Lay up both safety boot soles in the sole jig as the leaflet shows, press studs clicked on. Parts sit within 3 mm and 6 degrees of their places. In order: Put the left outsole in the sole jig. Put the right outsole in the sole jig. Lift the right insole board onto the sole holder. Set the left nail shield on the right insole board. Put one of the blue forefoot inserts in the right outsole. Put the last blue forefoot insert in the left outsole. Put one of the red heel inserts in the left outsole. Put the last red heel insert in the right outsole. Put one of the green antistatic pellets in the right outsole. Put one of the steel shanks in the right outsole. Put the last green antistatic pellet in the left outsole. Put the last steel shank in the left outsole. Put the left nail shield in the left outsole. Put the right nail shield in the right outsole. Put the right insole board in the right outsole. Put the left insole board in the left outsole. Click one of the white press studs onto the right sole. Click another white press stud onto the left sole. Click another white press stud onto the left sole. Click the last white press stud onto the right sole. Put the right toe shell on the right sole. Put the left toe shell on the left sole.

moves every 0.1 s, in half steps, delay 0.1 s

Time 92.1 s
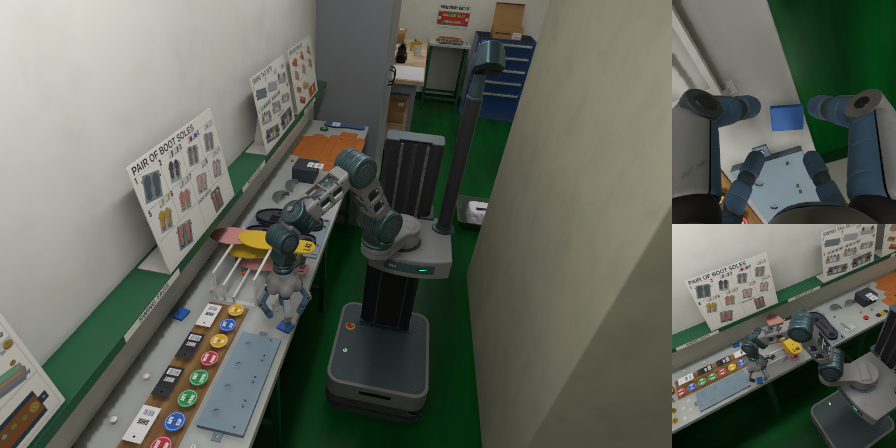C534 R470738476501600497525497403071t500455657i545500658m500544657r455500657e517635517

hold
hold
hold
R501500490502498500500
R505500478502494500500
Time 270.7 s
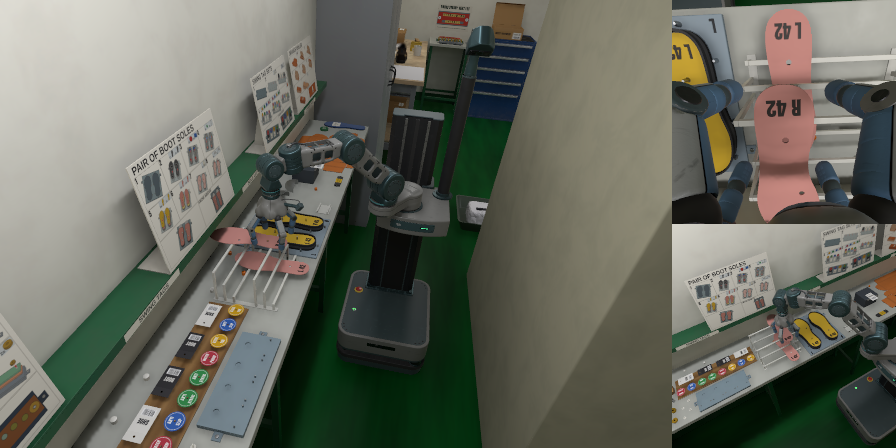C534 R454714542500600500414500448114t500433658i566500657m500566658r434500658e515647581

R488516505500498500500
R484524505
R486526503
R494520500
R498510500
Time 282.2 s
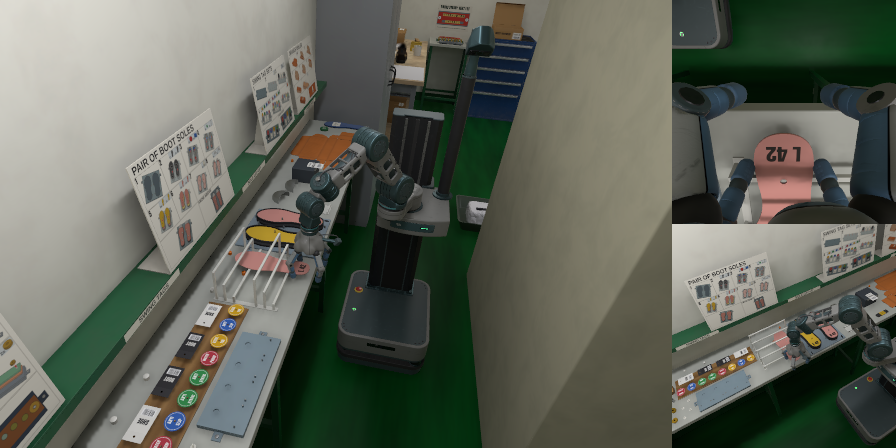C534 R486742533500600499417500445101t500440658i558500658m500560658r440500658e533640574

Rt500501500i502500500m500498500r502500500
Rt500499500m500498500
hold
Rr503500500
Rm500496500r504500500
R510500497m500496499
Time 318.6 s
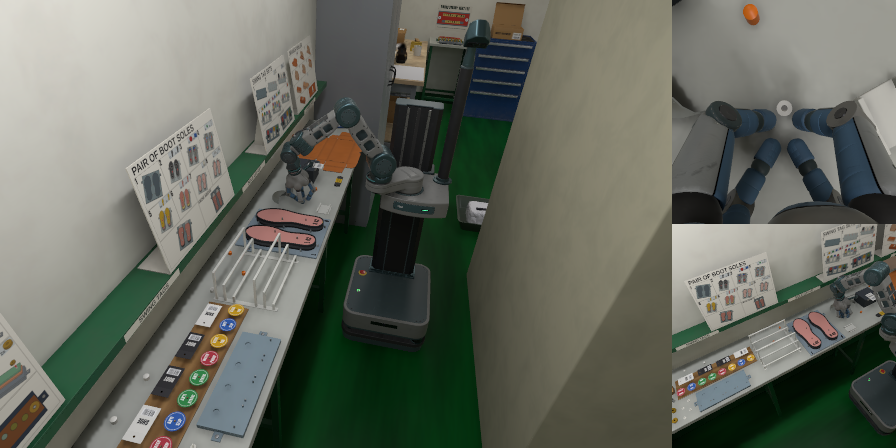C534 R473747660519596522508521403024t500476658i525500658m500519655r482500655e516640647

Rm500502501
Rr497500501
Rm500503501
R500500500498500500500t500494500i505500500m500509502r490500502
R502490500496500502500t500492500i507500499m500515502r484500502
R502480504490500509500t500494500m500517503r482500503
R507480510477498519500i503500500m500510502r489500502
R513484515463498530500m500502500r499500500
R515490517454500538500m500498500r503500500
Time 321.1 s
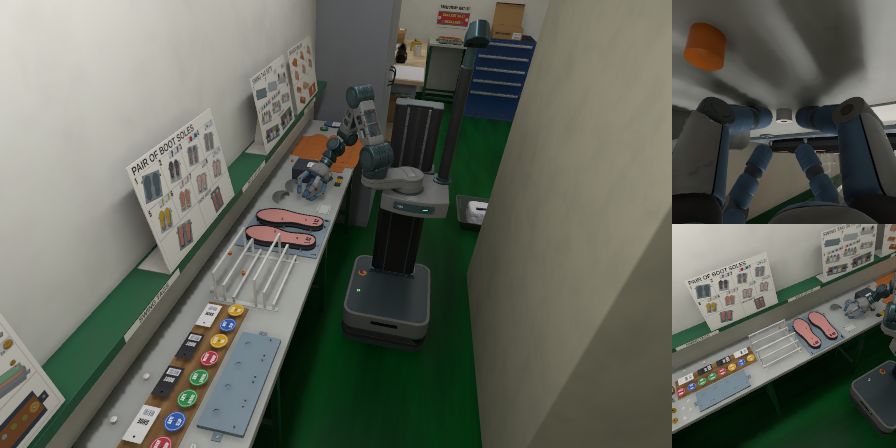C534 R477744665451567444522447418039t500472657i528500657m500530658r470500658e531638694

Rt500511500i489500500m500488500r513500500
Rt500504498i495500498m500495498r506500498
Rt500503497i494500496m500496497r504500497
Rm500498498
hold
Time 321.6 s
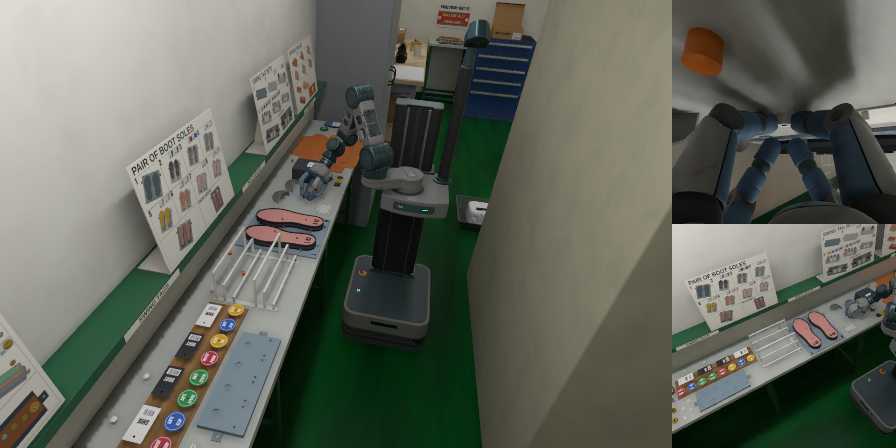C534 R477745665451567444522447418020t500479657i521500657m500518655r483500655e530638694

Rt500503499
hold
hold
R500490500506500496500i496500498
R500482498513500489500
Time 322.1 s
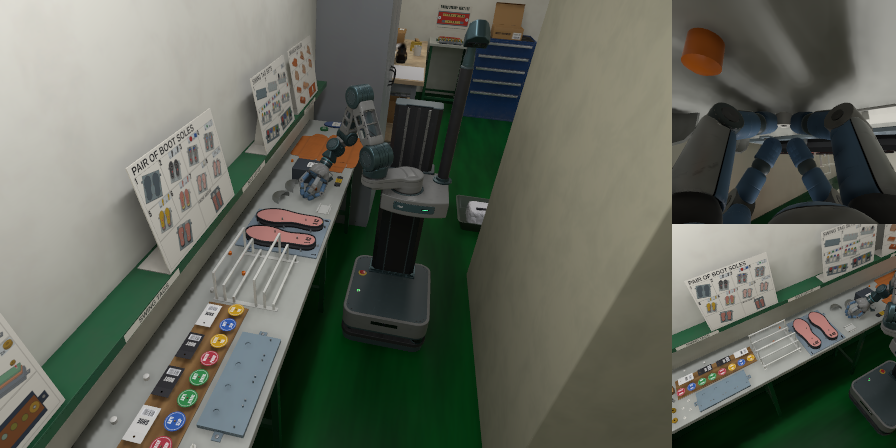C534 R477744665452568445521448417020t500479657i521500657m500517655r483500655e531637692

R498486494527500477500e528468386
R498494496540500464500e529472364
R496496494548500457500
R494498496550502457500
R494500498552502457500
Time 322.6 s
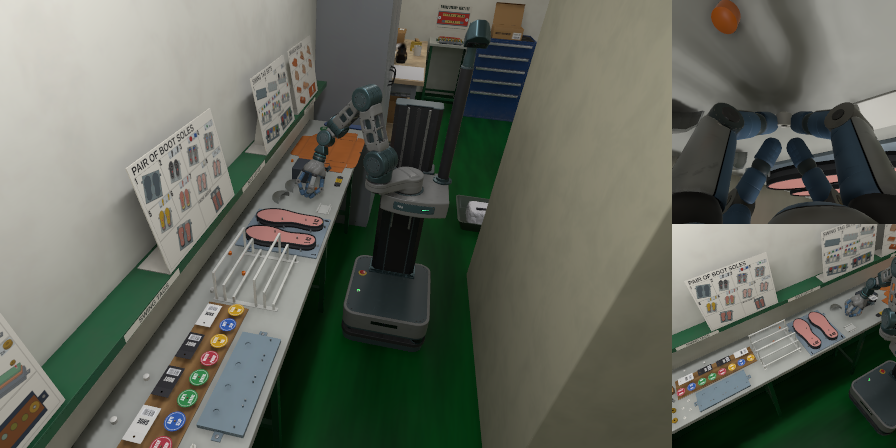C534 R477743665477593471510473404019t500479657i521500657m500517655r483500655e536631664

R494500496552500455500
R496502496552500455500
R496504496552500455500
R498506496552500455500
R498508496550500457500
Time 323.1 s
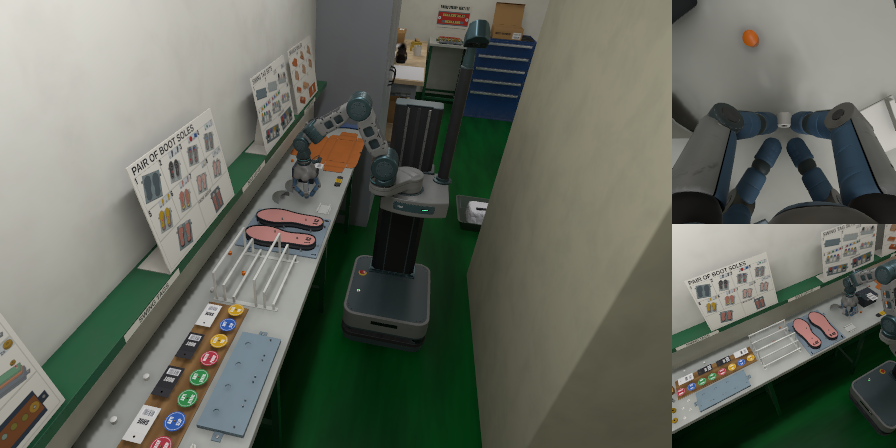C534 R477744666515598515507514401019t500479657i521500657m500517655r483500655e524637648

R500514496538500468500
R502518496525500481500
R502512500
R500506500506498496500
hold
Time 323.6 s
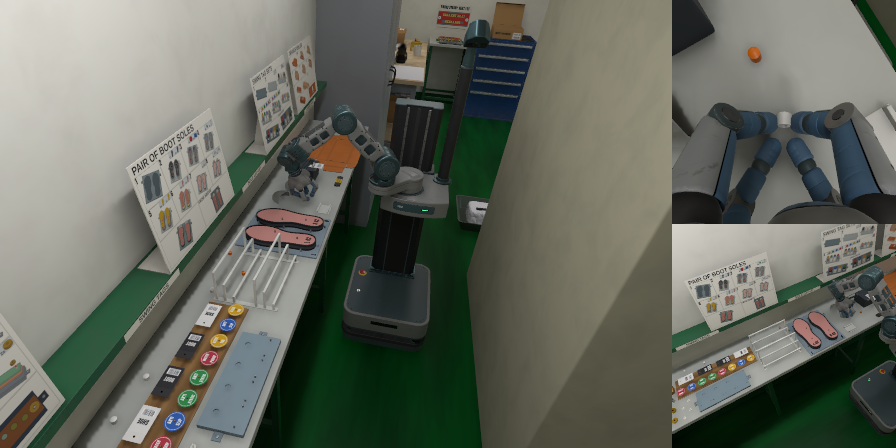C534 R477746666531589533511531406019t500479657i521500657m500517655r483500655e512645641

hold
hold
R494498492t500501500i497500499
R487498485t500501500i499500500
R483498479t500498500i502500500m500502500r498500500
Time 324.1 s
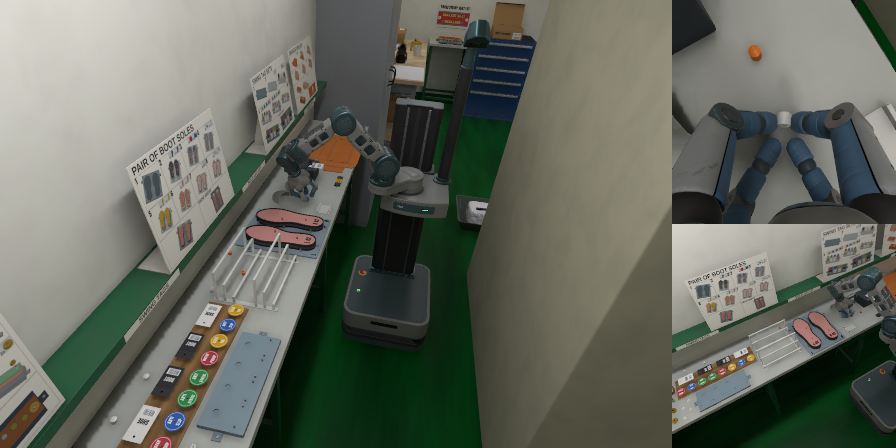C534 R476746664531589534511532406020t500478657i522500657m500517655r483500655e511646640

R481498479t500496500i504500500m500505500r495500500
R481496479t500494500i506500500m500507501r493500501
R483494481t500494500i506500500m500507502r493500502
R491496488t500497500i503500500m500506502r494500502
Rr495500501
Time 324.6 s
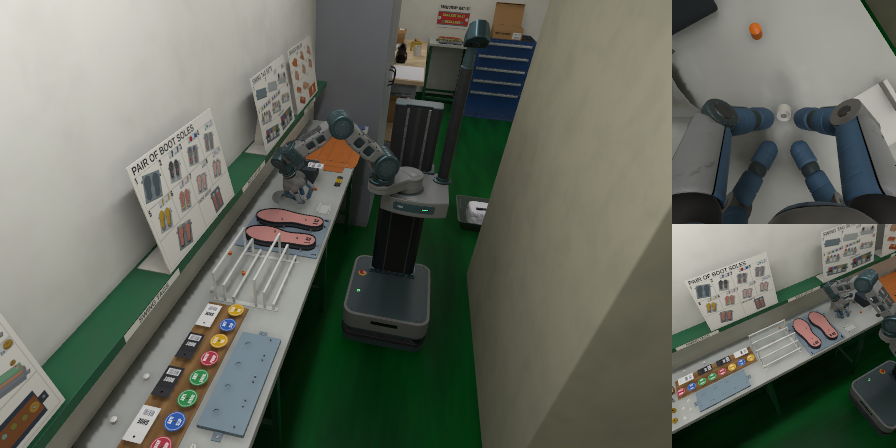C534 R472745659531589534511532406035t500472657i528500657m500525657r475500656e509649638

Rm500503501r497500501
hold
hold
R504488508489500511500t500496500i504500500m500504500r496500500
R511478515477500519500m500504500
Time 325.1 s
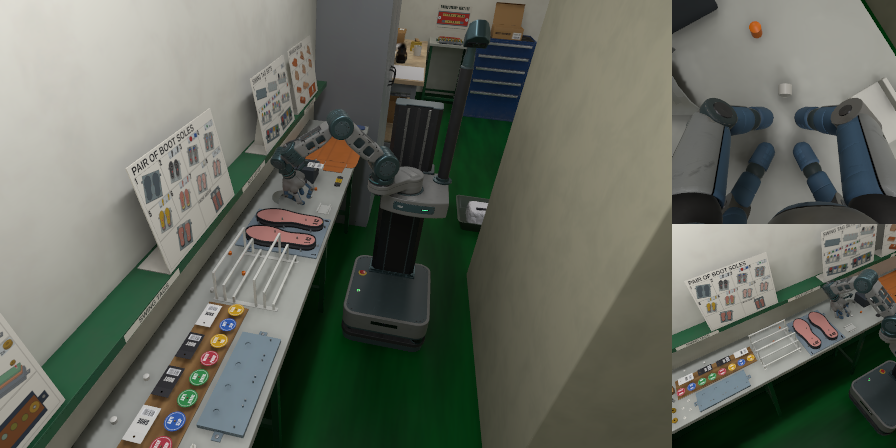C534 R472745660529590532511530405039t500471657i529500657m500528658r471500657e511647639

R523480525465500530500t500497500i503500500
R527494527460500536500
R525506525460500536500
R521512519464500532500
R513522511477500519500
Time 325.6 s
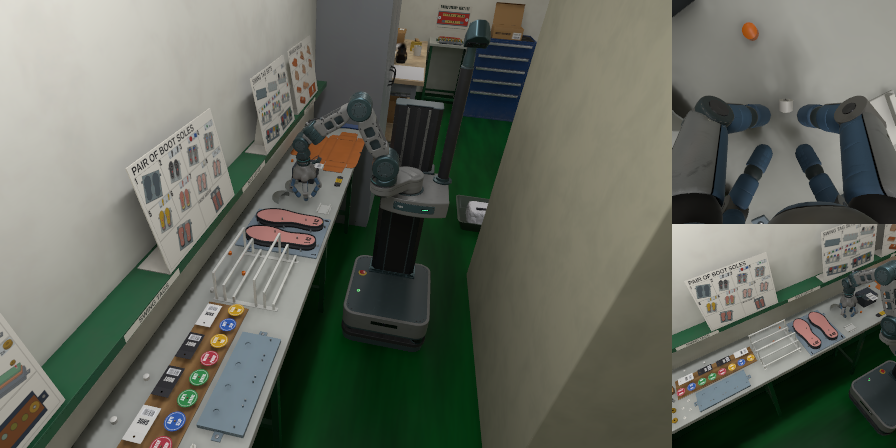C534 R477744665501600502506502400045t500468657i532500657m500532658r468500657e531633652

R504526504
R500518500
hold
hold
hold
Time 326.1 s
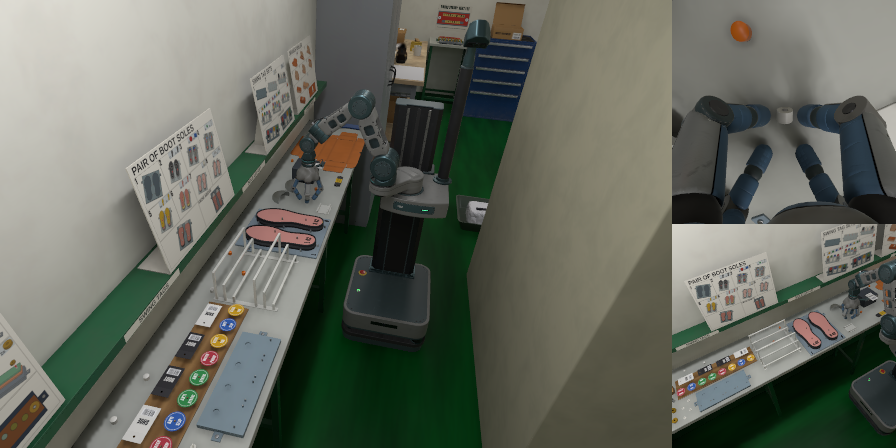C534 R478747665498600498506498400045t500468657i532500657m500532658r468500657e530633654

R500502500
Rt500511500i489500500m500488500r511500500
hold
Rt500512500i488500500m500488500r512500500
Rt500505500i495500500r505500500
Rt500501500i499500500m500499500
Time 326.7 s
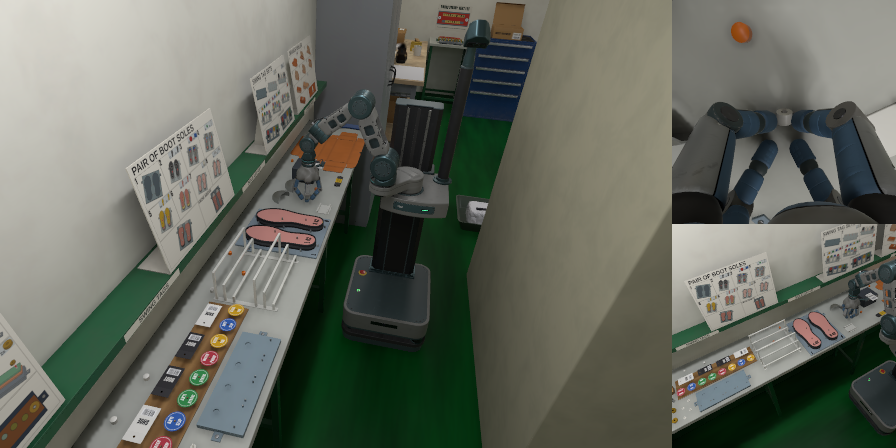C534 R478747665498600498506498400022t500479658i522500658m500520658r480500657e530633654

Rt500503498i495500497m500496497r503500498
Rt500504498i493500497m500495497r504500498
Rt500505498i492500497m500494498r505500498
Rm500496499
hold
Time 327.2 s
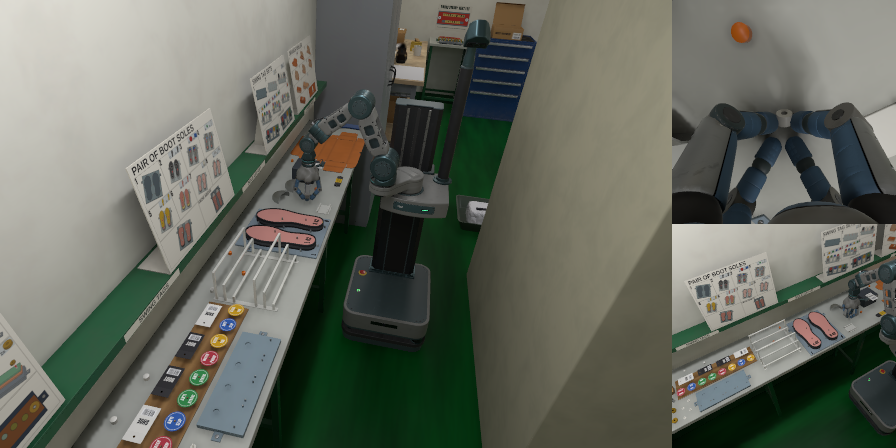C534 R478747665498600498506498400015t500480657i522500657m500514655r484500656e530633654

hold
R500492500494500506500
R502482500485500515500
R504482504469500526500
R504486506456500536500
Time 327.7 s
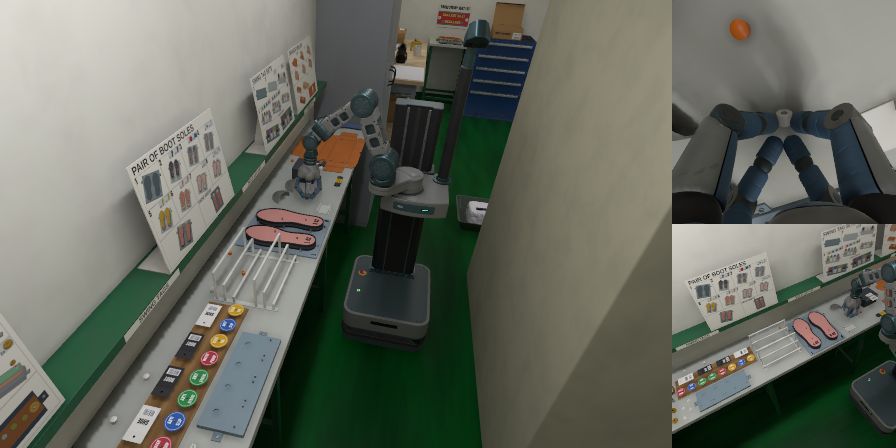C534 R478745665489599487507488401014t500480657i522500658m500512655r486500655e535631657

R504492508450500543500
R504492506448500545500
R506496506446500545500e490534615
R504500508446500545500e491558629
R504506508454500540500
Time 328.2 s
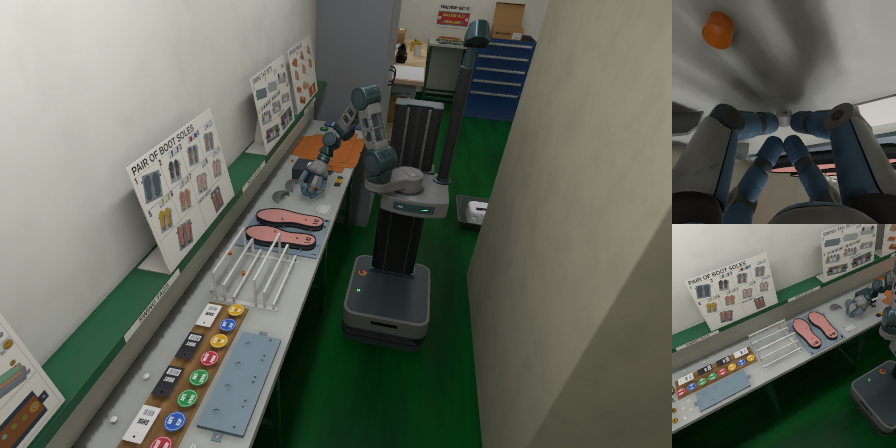C534 R478743665455573448519451415014t500480657i522500658m500512655r486500655e535636682

R504508508466500534500
R504510508479500519500
R506508506
R506506504e508512504
R504506506e508506496
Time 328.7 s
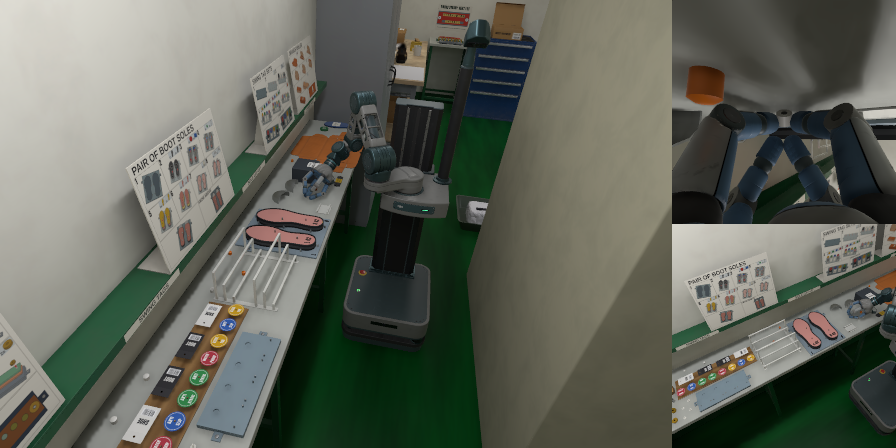C534 R479744667445555437528441424014t500480657i521500658m500512655r486500655e536646699

R504504504e502502502
R504504504e502500504
hold
hold
hold
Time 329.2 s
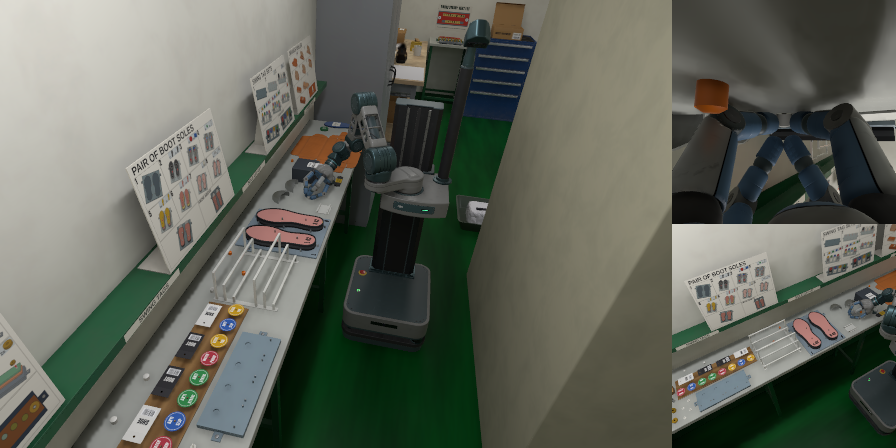C534 R480745668445555437527441424014t500480657i521500657m500512655r486500655e536647699

Rt500503499i495500498
Rt500501500i498500500
Rt500499500i501500500m500501500r499500500
Rt500497500i503500500m500504500r496500500
Rt500495499i505500499m500506500r494500500
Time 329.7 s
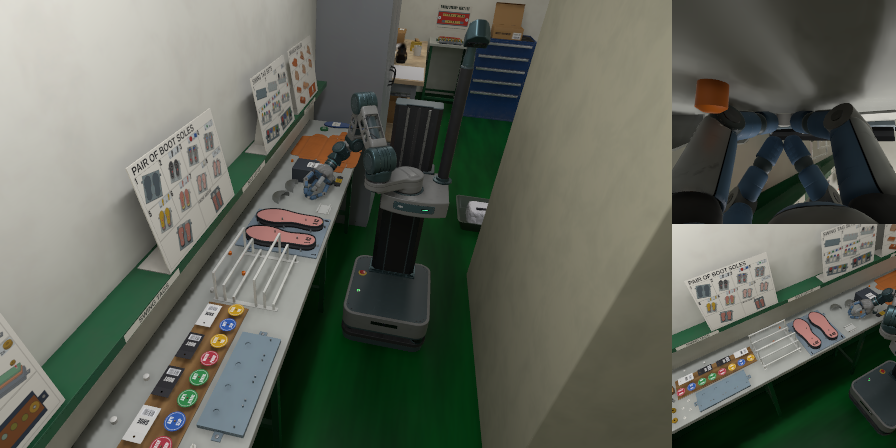C534 R480745668445555437527441424017t500478658i523500658m500513655r485500655e536647699

Rt500494499i506500499m500510501r492500501
Rt500494500i506500500m500510502r492500502
R500502500i506500501r494500502
Rt500495501i506500501m500505501
Rt500498501i501500501m500499500r501500500
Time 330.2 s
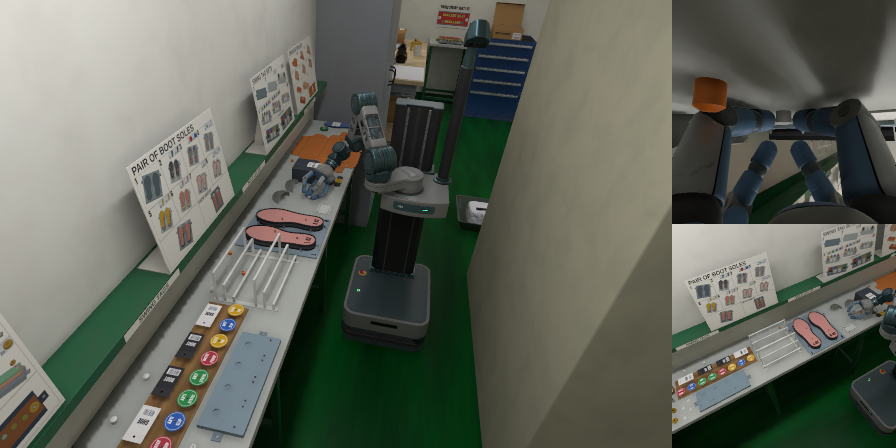C534 R480745667445555437528441424032t500474656i526500656m500525657r475500657e536647699

Rt500503499i493500498m500491497r509500497
Rt500509497i485500494m500483493r517500493
R500500500t500512495i481500491m500481490r519500490
Rt500496503i507500503m500509503r491500503
Rt500493504i511500505
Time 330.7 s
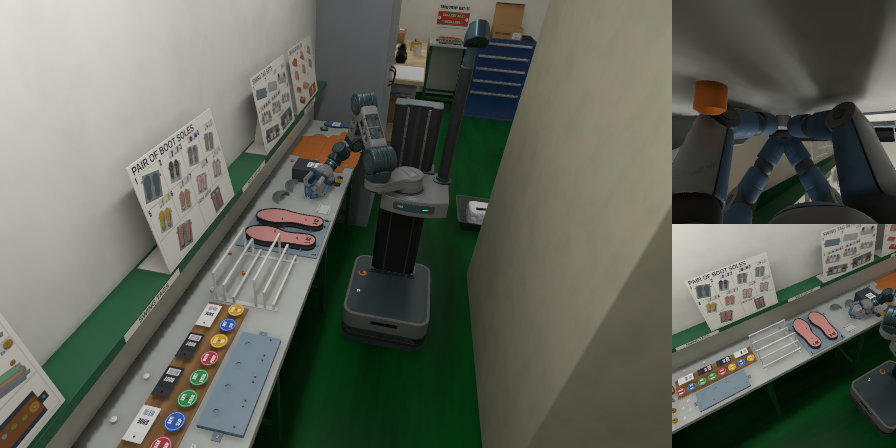C534 R480745668445556437527441424015t500478655i519500654m500512651r488500652e536647699

Rt500493504i512500505
Rt500495502i505500502
hold
R500496502500502500500t500497501i501500501m500500501r500500501
R502482504502504498500
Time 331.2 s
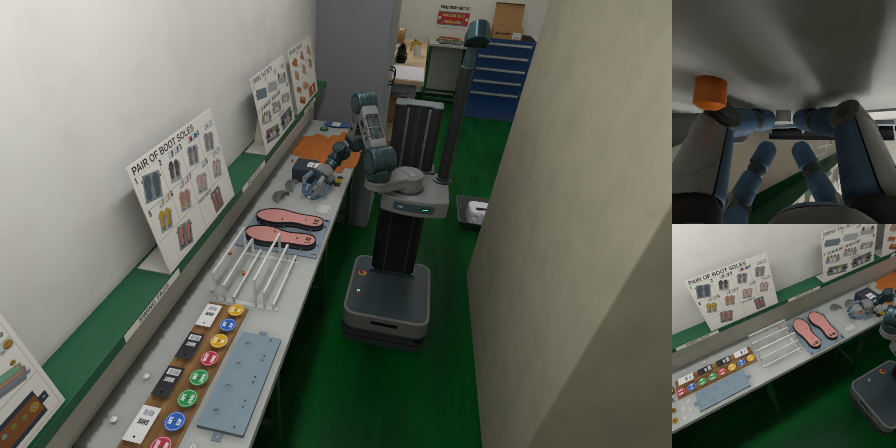C534 R480744668445555438527441424034t500473658i527500658m500526657r474500657e537646698

R502474502503512490500
R502476498509524476500t500502499i499500500e522450415
R500480496510534465500e530450384
R498480494514538461500i499500499r500500499e533452370
R498484496516540459500i499500499
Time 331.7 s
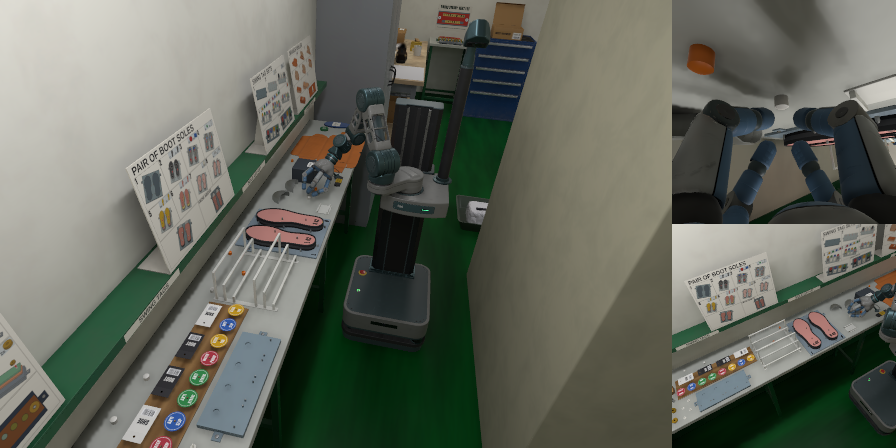C534 R480739668447572454496444417033t500474658i526500658m500525658r475500658e543635676

R496490496516542457500t500501500
R496496498516544455500
R498498498516544457500
R498500498516544457500
R496502498516542457500
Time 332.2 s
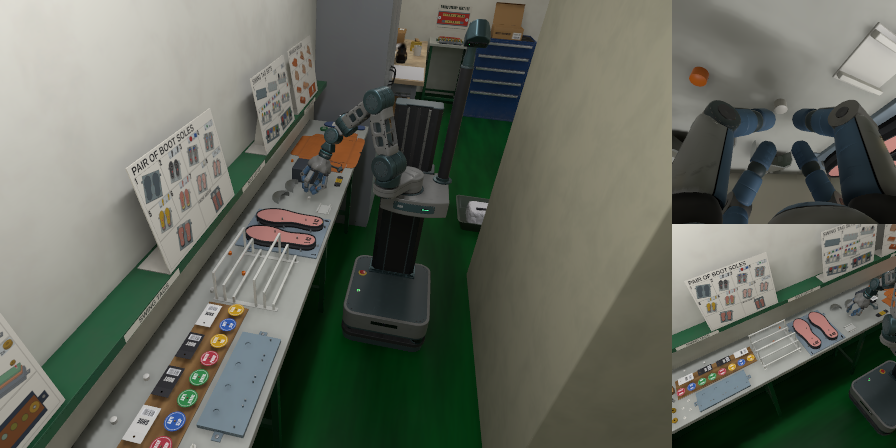C534 R480738668467593482447466422032t500475658i525500657m500525658r475500657e547629655

R494504498516542457500
R496506498516542457500
R498504498512536463500
R498504498509526474500
R498504500505514484500
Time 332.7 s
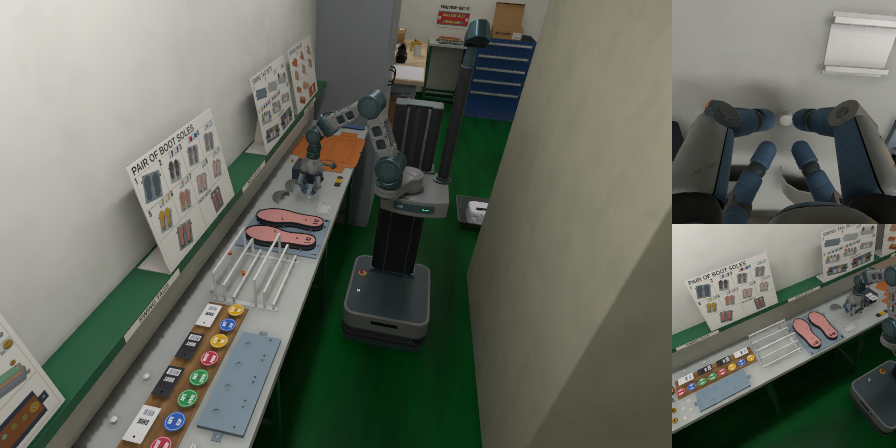C534 R480739668496600499418496443032t500475658i525500657m500525658r475500657e538632650

R500502500504506492500
hold
hold
hold
R498520496
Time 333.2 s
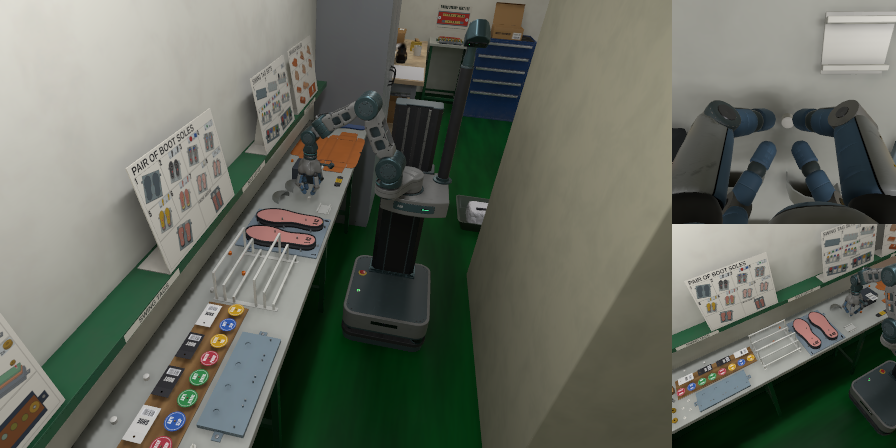C534 R480739668500600500416500445032t500475658i525500657m500525658r475500657e536633650

R498536492498498500500
R498542494
R498534498
R500520498
hold
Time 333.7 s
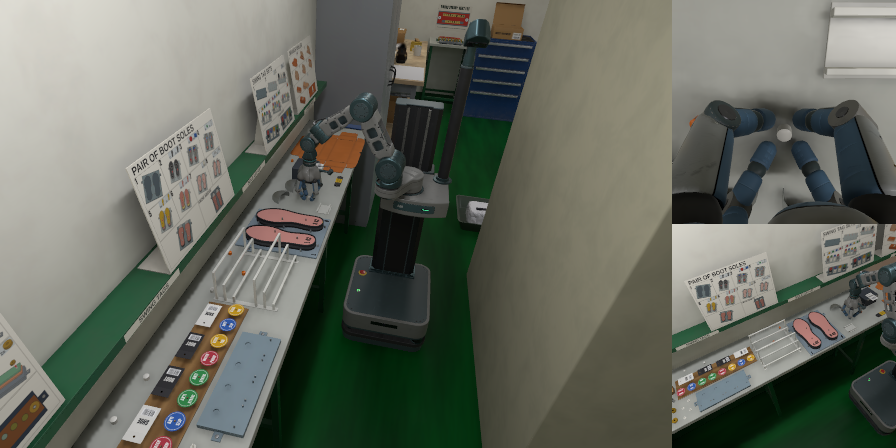C534 R480747667500600500417500445031t500475658i525500657m500525658r475500657e532635651

hold
Rt500506500i495500500m500494500r505500500
Rt500512500i488500500m500489500r511500500
Rt500509500i491500500m500492500r509500500
Rt500504498i495500498m500494497r505500498
Rt500506497i491500496m500489495r509500496
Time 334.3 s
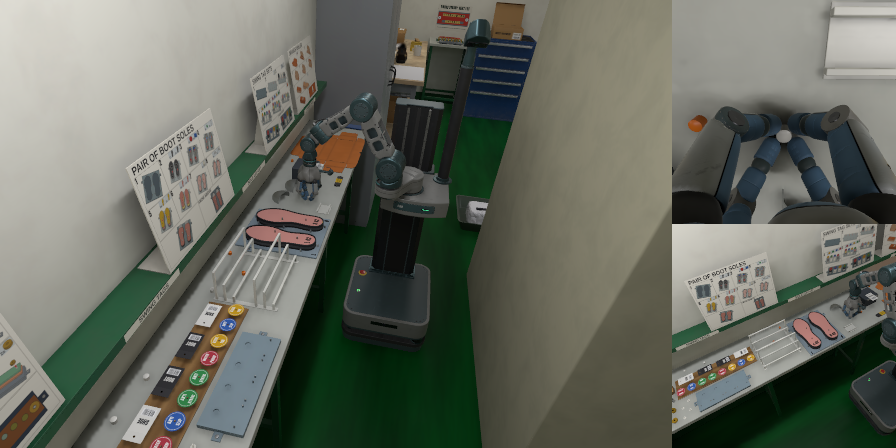C534 R480747667500600500417500445014t500484658i517500657m500517658r483500657e532635651

Ri492500496
Rt500505498m500491497
hold
hold
R500486498
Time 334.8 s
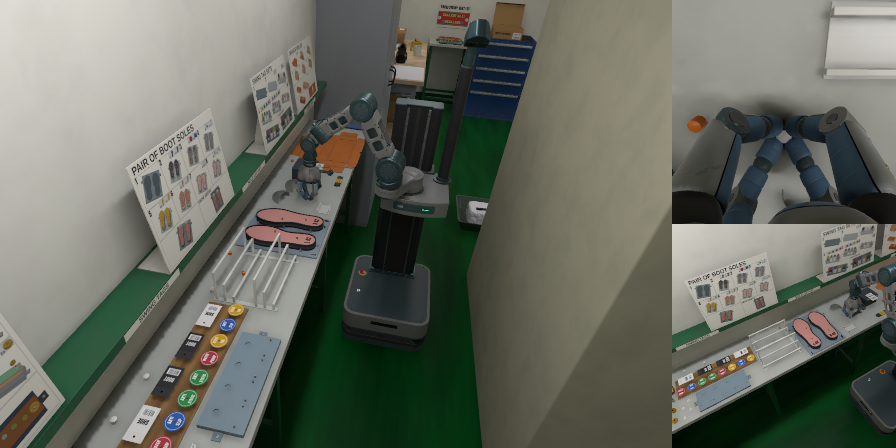C534 R480748667500600499417500445012t500485657i515500656m500515657r484500657e532635651

R500472494
R499464480
R500468460
R499470432
R499472408
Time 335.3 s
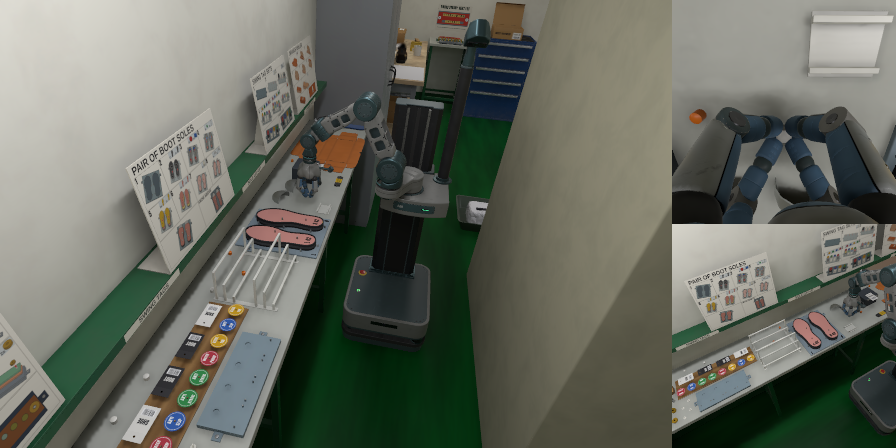C534 R480741661500600500417500445012t500485657i515500656m500515657r484500657e537633646

R498470390
R498468384
R498466384
R498468384
R498470388
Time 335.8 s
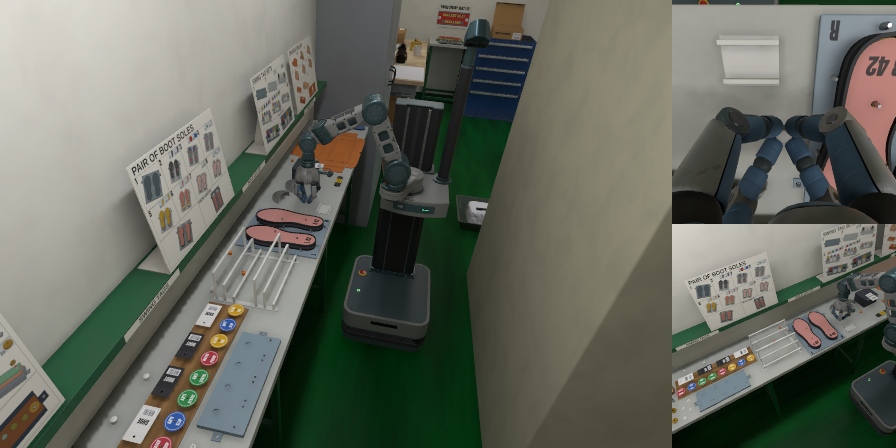C534 R479732633500600500417500445012t500485657i515500656m500515657r484500657e542632634

R499472398
R500482422
R501494448
R499508474
R499516490
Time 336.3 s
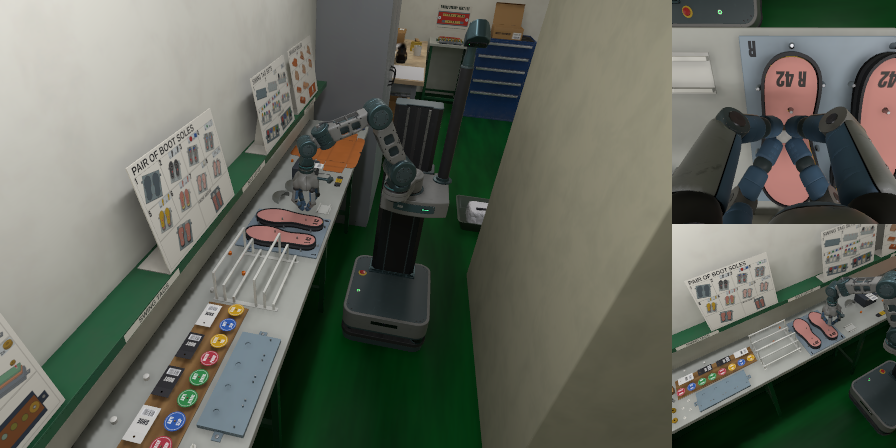C534 R479728612500600500417500445012t500485657i515500656m500515657r484500657e543633628

R500514498i494499497m500491495r507499496
hold
hold
hold
R502514500
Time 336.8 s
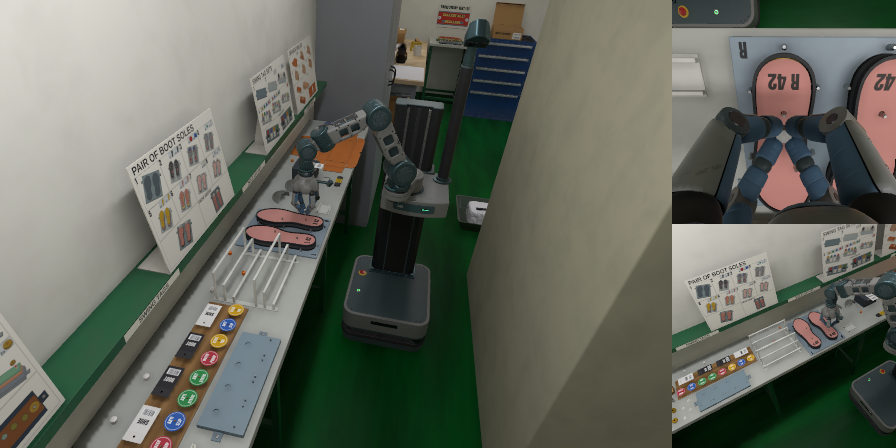C534 R479730611500600500417500445012t500485657i515500656m500515657r484500656e542634627

R504528500i494499497r507499497
R504532500
R504526500i494499498r507499497
R504516500i494499498r507499497
Ri494499497r507499497
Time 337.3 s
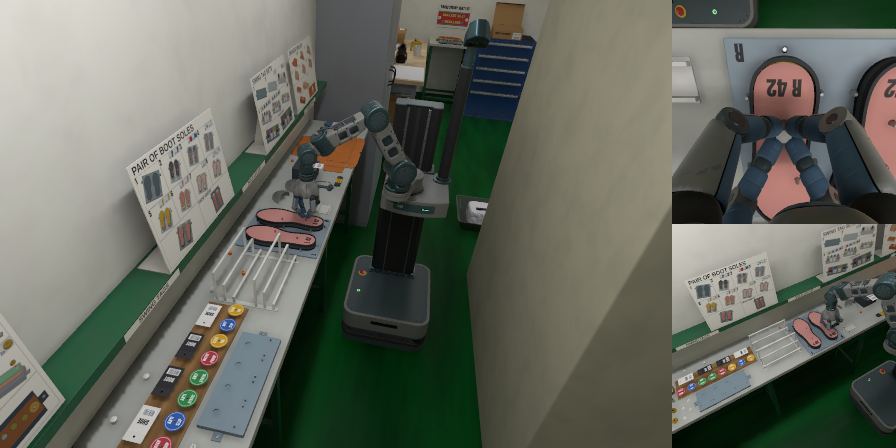C534 R480736611500600500417500445012t500485657i515500657m500515657r484500656e540635627

Ri494499497r507499497
Ri494499497r507499497
Ri494499497r507499497
R500502498502500500500t500509495i487499493m500484491r514499492
R498508498t500516492i478499487m500475485r523499486
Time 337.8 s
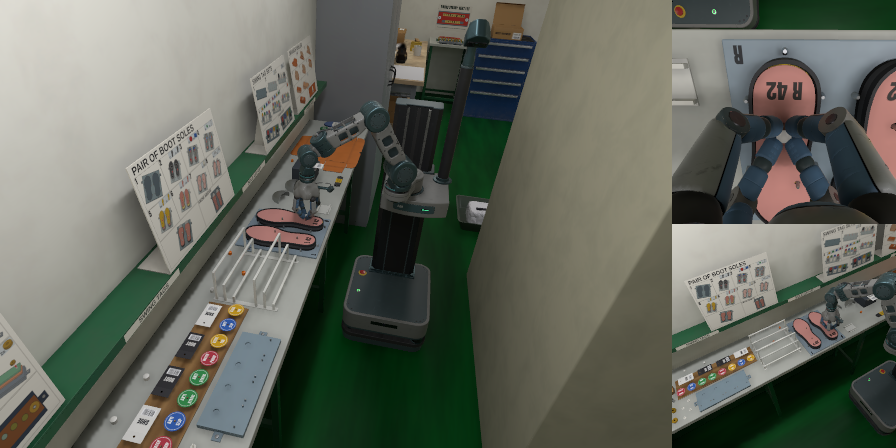C534 R480737611500600500417500445011t500485656i515500656m500515657r485500656e540635627

R498512498t500517490i475499484m500472482r526499483
R500512500t500517490i475499484r526499484
R502510500i475499484r525499484
R500508500i475499484m500472482r525499484
R500506500i475498484r525498484
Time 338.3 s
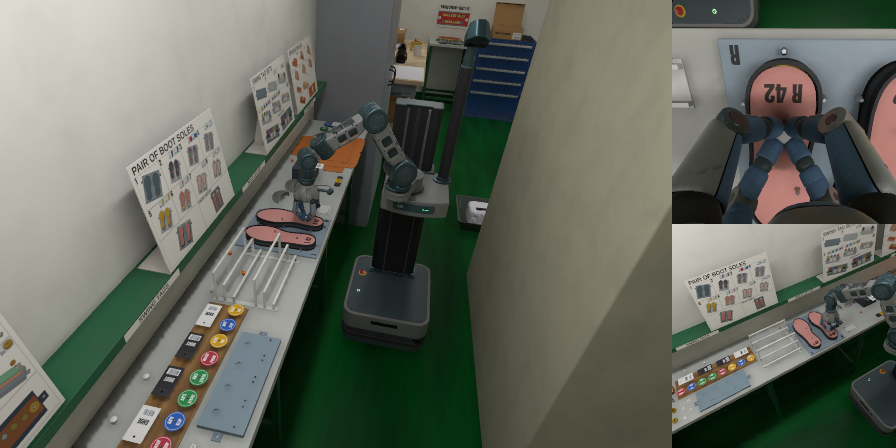C534 R480739611500600500417500445010t500486656i514500656m500515657r485500656e539636626

Ri475498484r525498484
Ri475498484r525498484
Ri475498484r525498484
Ri475498484r525498484
R500504500i475498484r525498484
R500510500i475498484r525498484
R500514500i475498484r525498484
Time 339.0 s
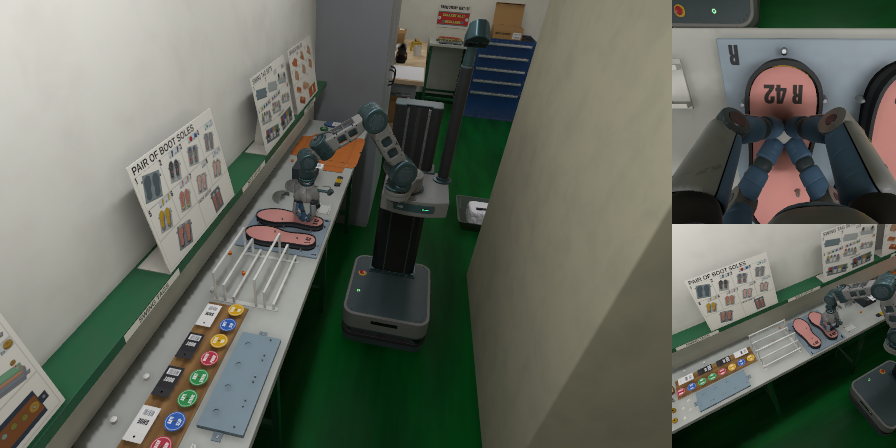C534 R480740611500600500417500445010t500486656i514500656m500515656r486500656e539636626

R500518500t500516491i475498484r525498484
R500522500i476498484r525498484
R500526500t500517490i475500483r526500483
R500532500
R500536500
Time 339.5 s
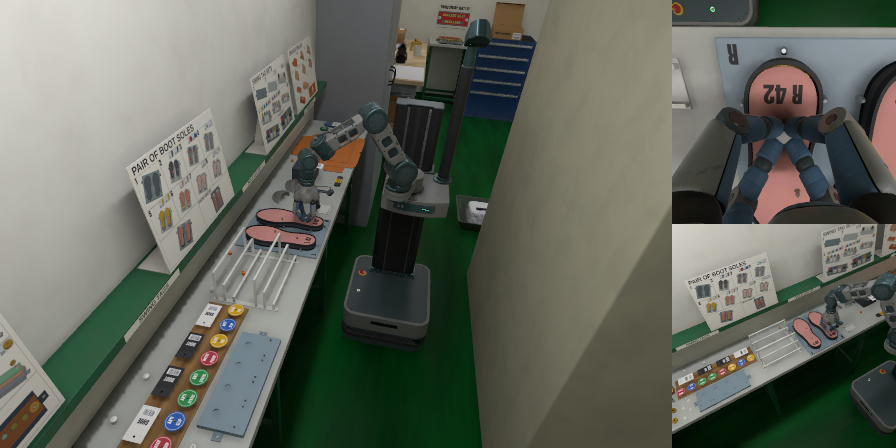C534 R479740611499600500417499444009t500486656i514500656m500514656r486500656e538636626

R498502498500500500500
hold
hold
hold
R500504500502500498500
